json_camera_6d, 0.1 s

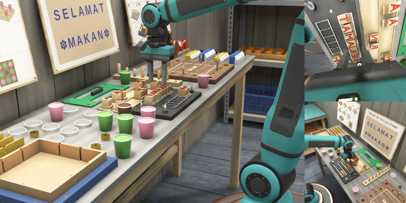R 18 -79 1427, 1 95 32, -90 -13 42, 39. Camera 455, -1 -95 -31
{"arm": {"position": [0.018, -0.079, 1.427], "rotation": [-0.435, 0.294, -0.851, -0.900, -0.128, 0.416], "gripper": 0.039}}

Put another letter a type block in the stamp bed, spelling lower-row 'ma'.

{"arm": {"position": [-0.048, -0.075, 1.433], "rotation": [-0.434, 0.289, -0.853, -0.901, -0.132, 0.414], "gripper": 0.039}}
